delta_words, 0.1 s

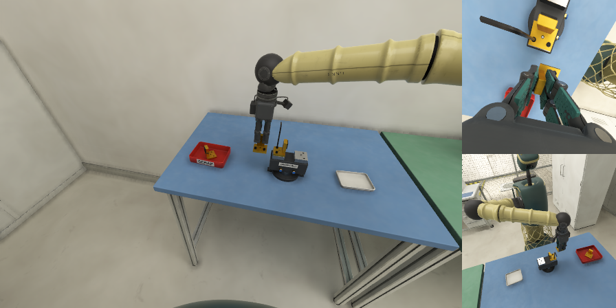R 113 378 571, 0 100 2, -22 2 -98, 16. Base. Camera 549, 0 63 78, 100 0 0

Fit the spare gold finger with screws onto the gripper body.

R right 30 up 14 near 34 tipnear 1 ccw 18 close 16 B500500500
